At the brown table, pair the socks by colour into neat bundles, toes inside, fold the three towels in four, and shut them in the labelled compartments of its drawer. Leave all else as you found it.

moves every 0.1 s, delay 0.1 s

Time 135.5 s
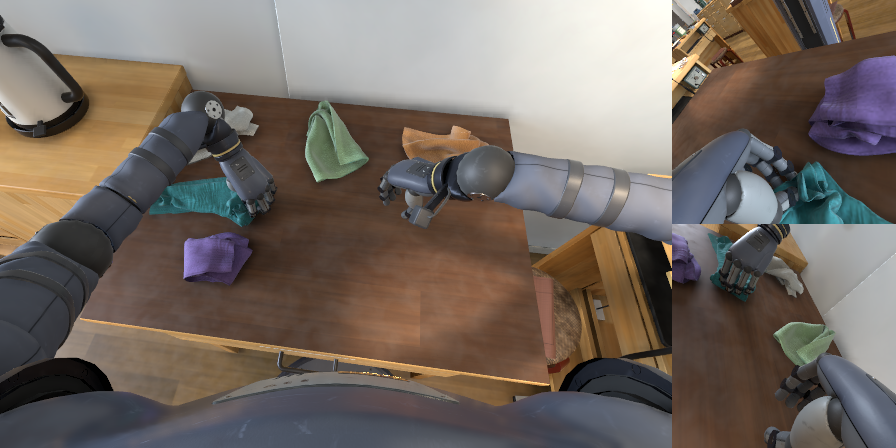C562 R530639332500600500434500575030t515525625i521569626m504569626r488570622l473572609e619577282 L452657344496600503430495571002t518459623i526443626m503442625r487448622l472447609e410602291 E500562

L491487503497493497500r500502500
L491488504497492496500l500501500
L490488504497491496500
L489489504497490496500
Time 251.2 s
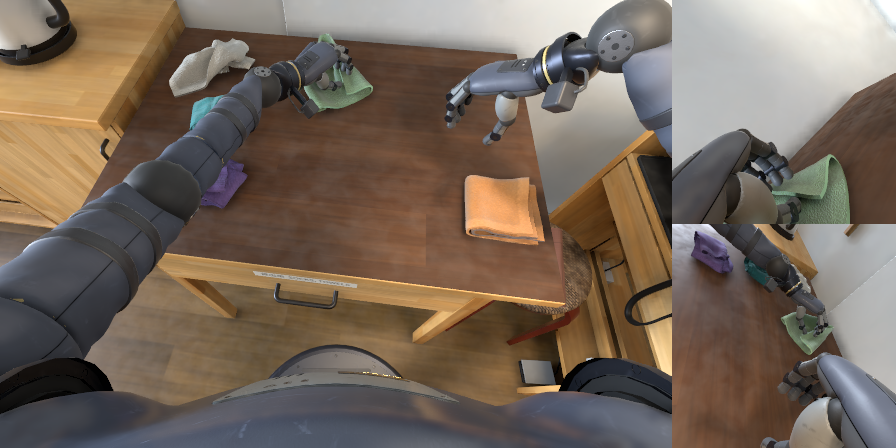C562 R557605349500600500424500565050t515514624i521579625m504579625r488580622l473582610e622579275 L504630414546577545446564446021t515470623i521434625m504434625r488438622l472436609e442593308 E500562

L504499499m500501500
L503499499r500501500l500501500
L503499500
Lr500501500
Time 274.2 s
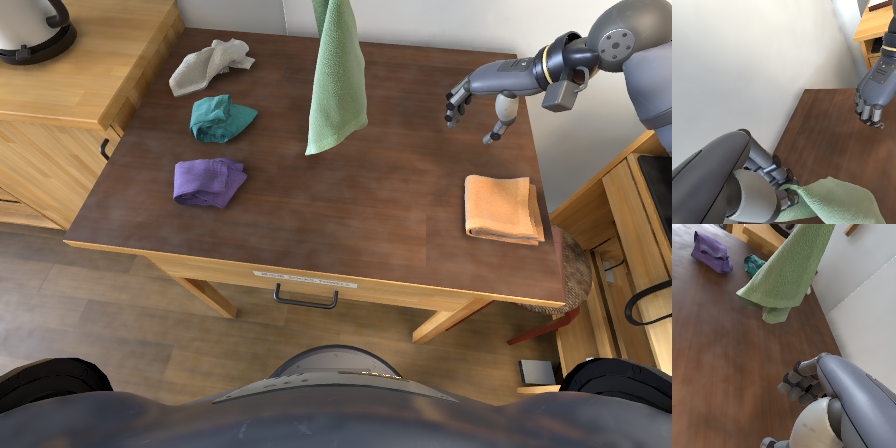C562 R557605349500600500424500565050t515514624i521579625m504579625r488580622l473582610e622579275 L499553367500600500429500429000t516461625i523448626m504450624r488453622l473451609e422497298 E500562

hold
hold
hold
hold
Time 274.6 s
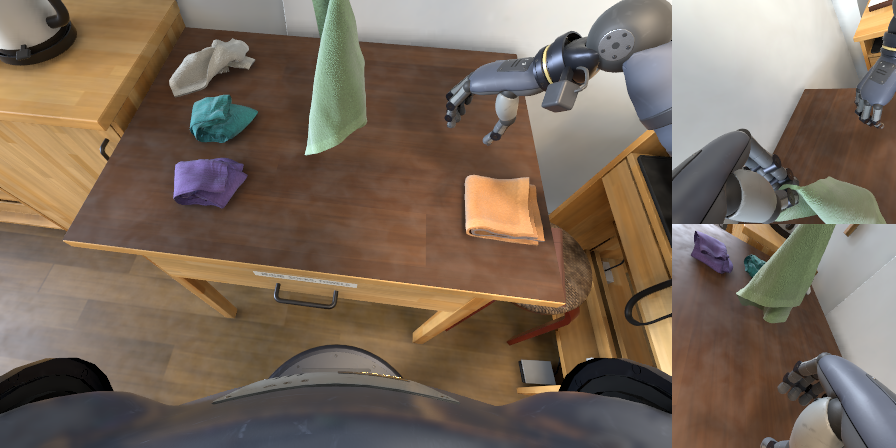C562 R557605349500600500424500565050t515514624i521579625m504579625r488580622l473582610e622579275 L499553367500600500429500429000t516461625i523448626m504450624r488453622l473451609e422497298 E500562

hold
hold
hold
hold
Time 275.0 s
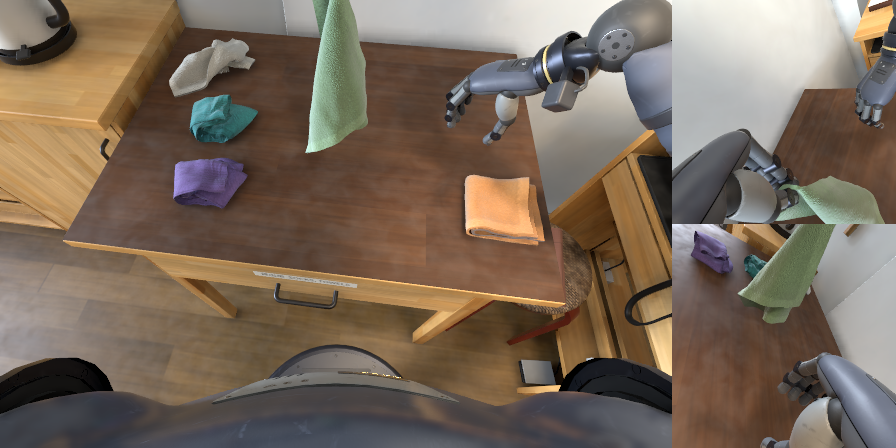C562 R557604349500600500424500565050t515514624i521579625m504579625r488580622l473582610e622579275 L499553367500600500429500429000t516461625i523448626m504450624r488453622l473451609e422497298 E500562

hold
R499499502499500502500t500505500i500496500m500496500r500496500l500498500 L500500500500502500500
R498498505497500504500t500506500i500495500m500495500r500495500l500497500 L500500500500503500500
R497497509494500505500i500495500m500495500r500495500 L500500500500505500500
R496497511492500506500t500500501i500499500m499500500r500496500l500496500 L500500500500506500500
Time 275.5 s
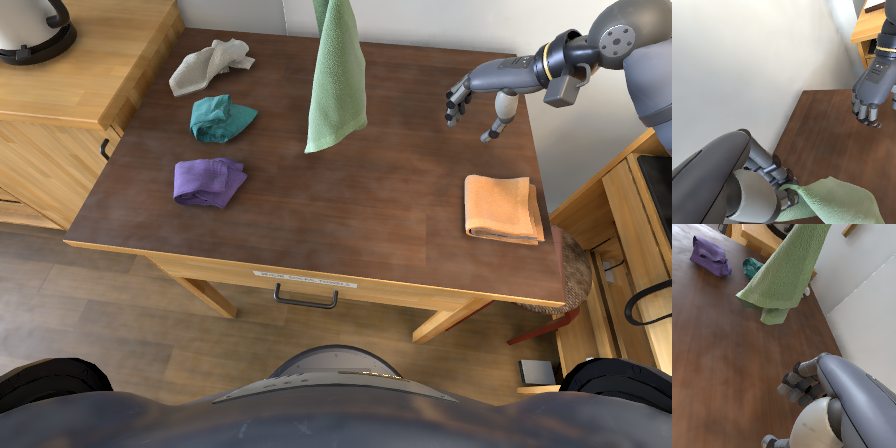C562 R556604350497600498424499565043t515518624i521576625m504576625r488577622l473580610e621580276 L500553367500600500427500431000t516461625i523448626m504450624r488453622l473451609e421498299 E500562

R495496512492500507500t500507499i500496499m500499499l500496500 L500500500500507500500
R495496511492501507500t500502500i500498500m500498500l500499500 L500500500500507500500
R494496511492501507500t500507499i500496500l500499500 L500500500500507500500
R493496510492501507500t500499501i500500501 L500499499500507500500
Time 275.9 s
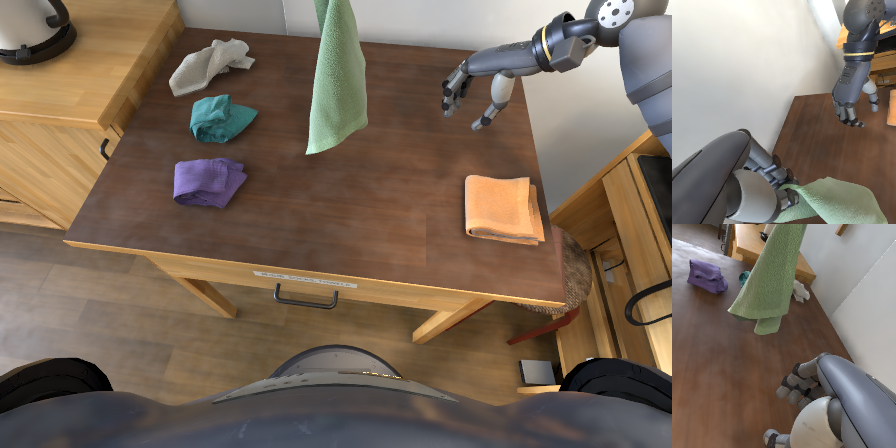C562 R554602355487598485424500565035t515523624i521572625m504574625r488573622l473576610e617581282 L500553367500600500421500439000t516461625i523448626m504450624r488453622l473451609e420501301 E500562

R493495510492501507500t500498500i500501500 L500500499500507499500
R493496510492501507500 L499500500500507500500
R493496509492501507500 L500500500500507500500
R492496508492501507500 L501500500500507500500
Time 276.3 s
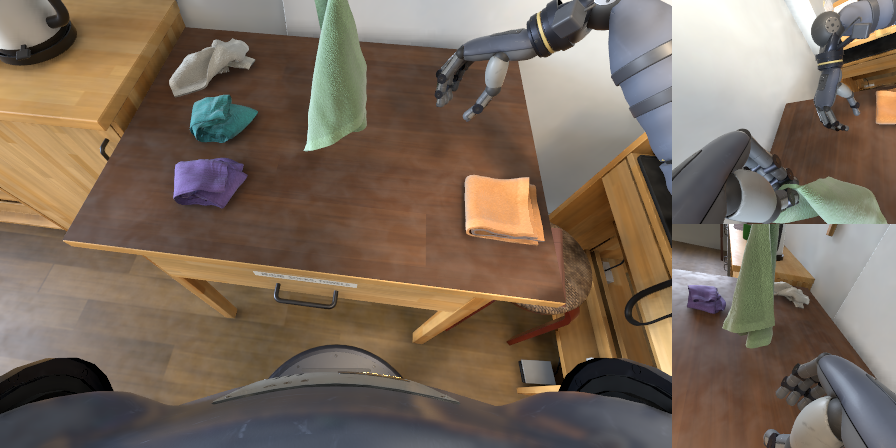C562 R551601359476593473425500566036t515522624i521572625m504572625r488573622l473575610e611581289 L500553367500600500415500448000t516461625i523448626m504450624r488453622l473451609e419505303 E500562

R492496508493501507500 L500499500500507500500
R492496508493501507500 L500500499499507500500
R491496507492501507500 L500500499500507500500
R491496506492501507500 L500500500500507500500e501503502
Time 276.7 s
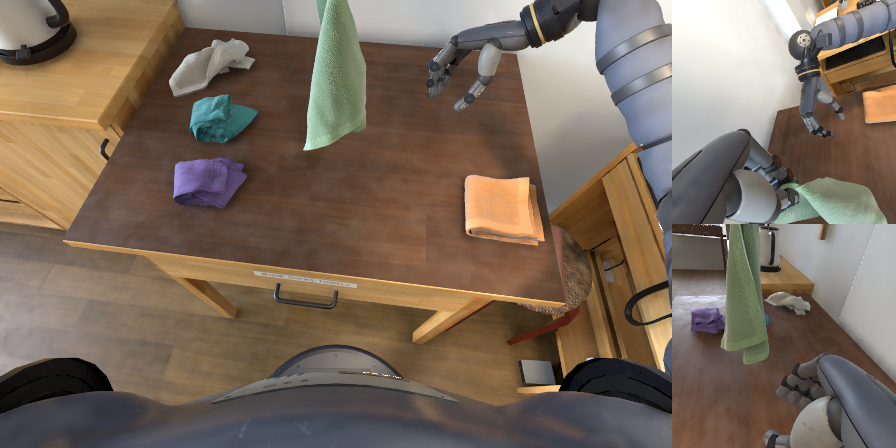C562 R547599362466586463426499567036t515521624i521572625m504572625r488573622l473575610e606582294 L500553367500600500409500458000t516460625i523448626m504450624r488453622l473451609e419508305 E500562

R491496506492501507500 L500499500500507500500
R490496505492501507500 L500500500500507500500
R490496505492501507500 L500500500500507500500
R490495505492501507500 L500500500500507500500
